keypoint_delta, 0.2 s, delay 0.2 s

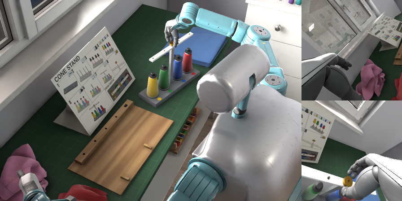R 99 1043 1480, 1 100 -1, -41 1 91, 34, tips 15 22 124, 23 71 125, 6 71 125. L -348 1037 690, -19 93 31, 53 36 -77, 96, tips 15 12 123, 21 -106 124, 4 -106 125. Base. Camera 2034, 0 69 73, 100 0 0

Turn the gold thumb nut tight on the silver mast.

R501500498532501534465500469t500500500i500500500m500500500 L500500500
